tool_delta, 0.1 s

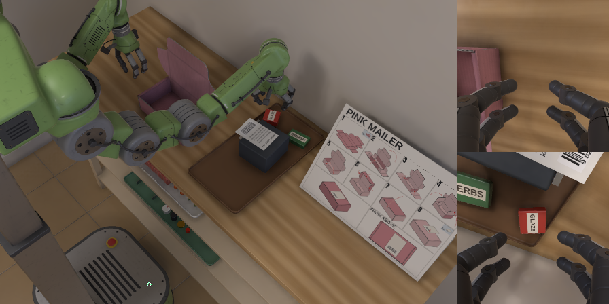R 141 1143 1075, 8 97 25, -95 0 30, 61, tips 18 -39 147, 18 38 146, -18 39 146, -18 -38 147. L -329 1159 1234, 12 98 -12, -68 17 71, 38, tips 18 27 147, 18 -27 146, -18 -27 146, -18 27 147. Base. Camera 2110, 0 80 60, 100 0 0

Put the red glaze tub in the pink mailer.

R502501514500500500501t500500500i500500500m500500500r500500500 L500500500500500500499t500499500i500500500m500501500r500499500 B500500500
